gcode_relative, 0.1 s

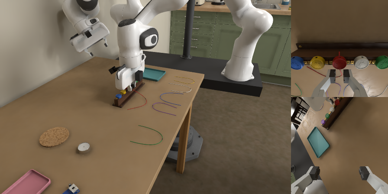R 422 -367 953, 13 62 -77, 62 -66 -42, 80. L 578 -106 855, 0 0 -100, -100 7 0, 15. Camera 1285 251 1292, -78 -32 -53, -37 93 -2

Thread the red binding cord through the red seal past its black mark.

T2 G91 G1 X-0.1 Y0.2 Z5.1 A-1.0 B-0.1 C0.0 S15.1
